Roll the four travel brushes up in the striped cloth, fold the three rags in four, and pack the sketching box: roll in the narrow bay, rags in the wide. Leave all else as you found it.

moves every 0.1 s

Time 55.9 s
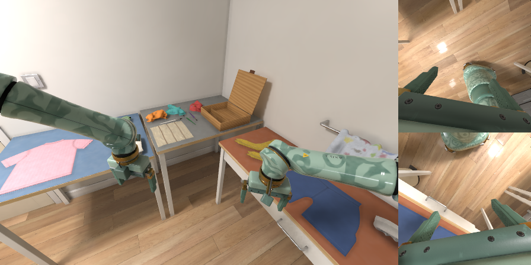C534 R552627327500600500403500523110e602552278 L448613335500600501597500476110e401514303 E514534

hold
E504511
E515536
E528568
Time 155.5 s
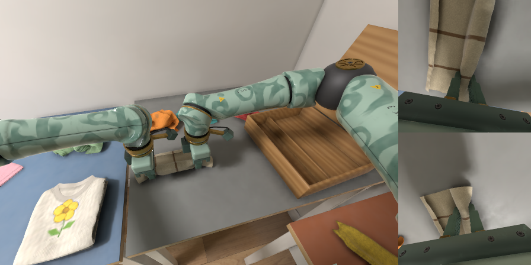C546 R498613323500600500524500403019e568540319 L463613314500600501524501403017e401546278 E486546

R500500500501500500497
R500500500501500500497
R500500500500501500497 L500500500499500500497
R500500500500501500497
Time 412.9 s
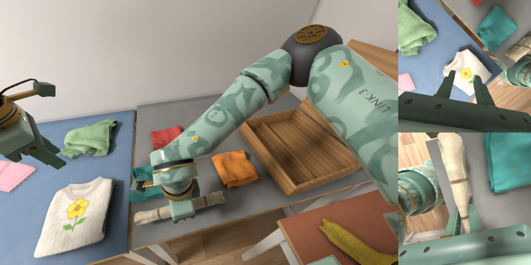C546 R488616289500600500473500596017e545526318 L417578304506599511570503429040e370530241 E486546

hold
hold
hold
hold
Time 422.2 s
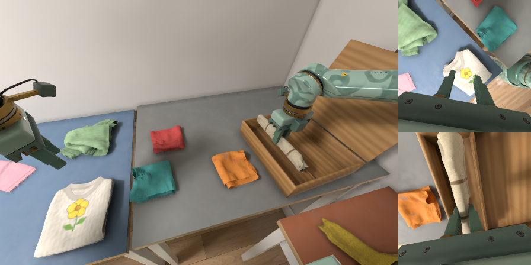C546 R568604341500600500595500532017e619531292 L417578304506599511570504429040e370530241 E486546

hold
hold
hold
hold
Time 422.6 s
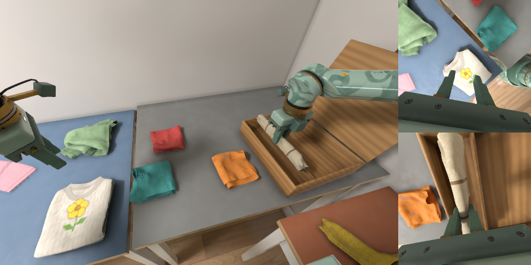C546 R568604341500600500595500532017e619531292 L417578304506599511570504429040e370530241 E486546

hold
hold
hold
hold
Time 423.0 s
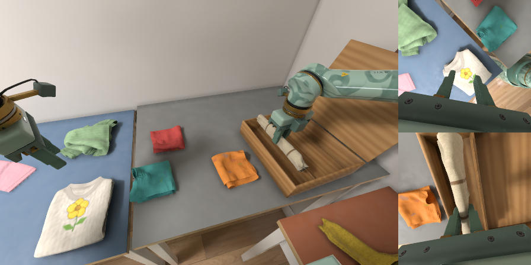C546 R568604341500600500595500532017e619531292 L417578304506599511570504429040e370530241 E486546

hold
hold
hold
hold
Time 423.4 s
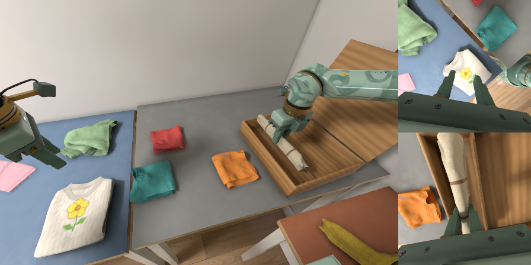C546 R568604341500600500595500532017e619531292 L417578304506599511570504429040e370530241 E486546

hold
hold
hold
R502508500
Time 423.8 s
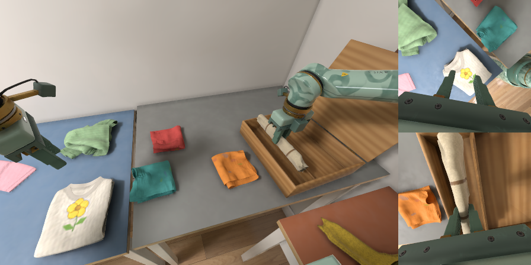C546 R568604341500600500595500532017e619531292 L417578304506599511570504429040e370530241 E486546

R504516500e501510500
R504519499e502513500
R503518499e501509500 Le500498500
R502517500
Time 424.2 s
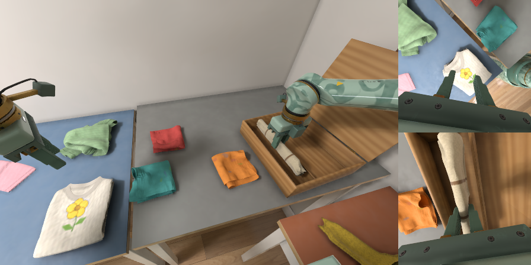C546 R569611340500600500595500532017e619534292 L417578304506599510570503429040e370530241 E486546

R501514500
R501514499
R501512499
R500511499
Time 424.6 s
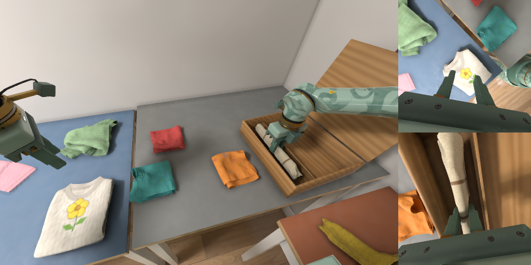C546 R570617341500600500595500532017e618537293 L417578304506599511570503429040e370530241 E486546

R498510499
R497509499
R496509498
R496508498
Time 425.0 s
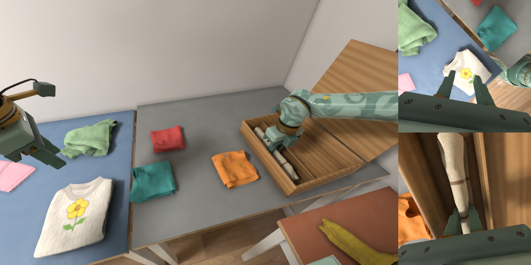C546 R569622340500600500595500532017e617538294 L417578304506599511570503429040e370530241 E486546

R497506499
R498505499
R499504499
hold
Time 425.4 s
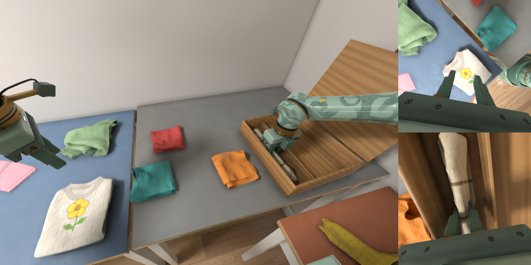C546 R568623340500600501595499531017e617539295 L417578304506599511570504429040e370530241 E486546

hold
hold
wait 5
R501503500499500501507
hold
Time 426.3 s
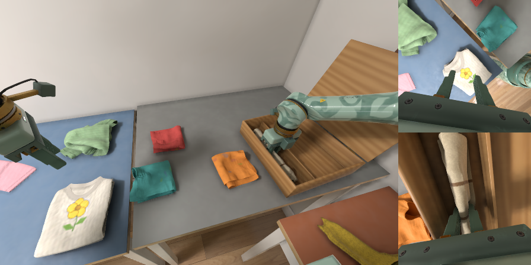C546 R568623340500600500595500532017e617539295 L417578304506599511570504429040e370530241 E486546

R501503500500500500511
hold
R500499499500500500507
R500498499
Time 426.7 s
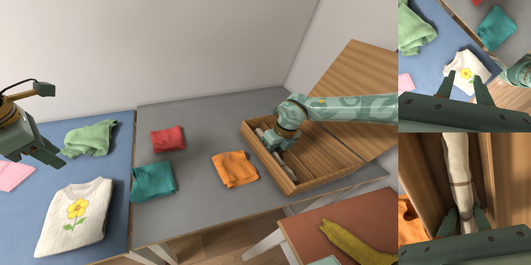C546 R568624340500600500595500531035e617539295 L417578304506599511570504429040e370530241 E486546

R500498500500500500507
R500498500
R500495500
R500486500
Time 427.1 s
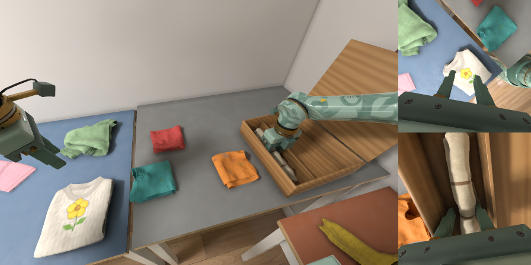C546 R568622340500600500595500531042e617539295 L417578304506599511570504429040e370530241 E486546

R500479500
R500476499
R500475499
R499474500
